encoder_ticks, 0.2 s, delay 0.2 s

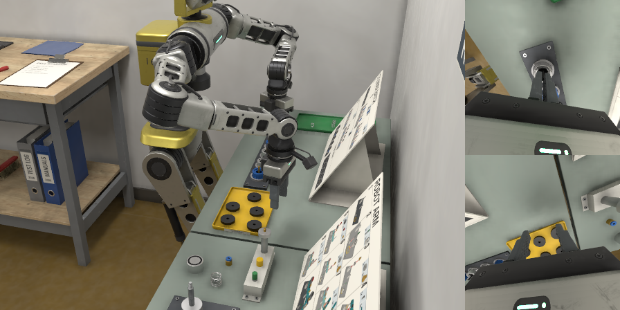R joints 103 80 -122 115 -96 71 -132, 353 -371 93, 0 0 -100, -23 -97 0, 52. L joints 65 41 -94 130 62 -87 147, 278 115 52, 0 0 -100, 84 -55 -1, 5. Torso joints 435. Base. Camera 476 -1458 821, -19 85 -48, 98 21 -1
3224,2958,654,3356,953,2861,549,52,2783,2513,979,3528,2757,1056,3726,5,435,0,0,2048

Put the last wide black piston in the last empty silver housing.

3224,2958,654,3356,953,2861,549,52,2778,2512,975,3523,2749,1060,3725,0,435,0,0,2048
